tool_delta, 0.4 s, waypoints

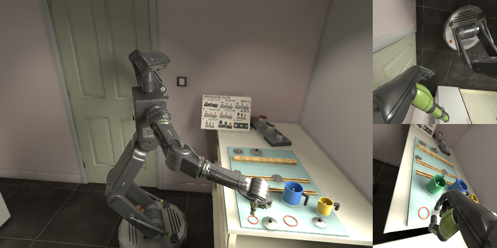R 296 695 662, 0 100 0, 57 -1 82, 5, tips 18 33 106, 18 62 107, 6 44 74, -10 40 66, -22 39 59. L -301 623 1546, -75 30 -59, -14 -94 -30, 96, tips 15 12 123, 21 -106 124, 4 -106 125, -13 -107 122, -28 -104 102. Base. Camera 785, 1 42 91, 100 -2 0

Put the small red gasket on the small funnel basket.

R500498581500500501501t500500500i500500500m500500500r500500500l500500500 L500500500500500500500 B500500500
